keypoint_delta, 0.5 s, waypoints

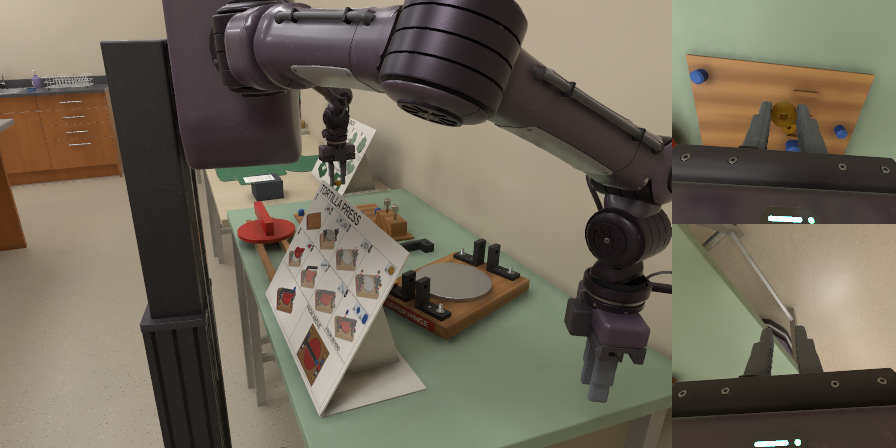R 320 427 507, -1 100 0, -19 0 -98, 22. L -5 464 1558, 0 100 1, 95 0 31, 26. Base. Camera 1396, -1 37 93, 100 2 0

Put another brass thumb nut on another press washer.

R501500500499501500499501500 L579470408473500494524500504 B500500500
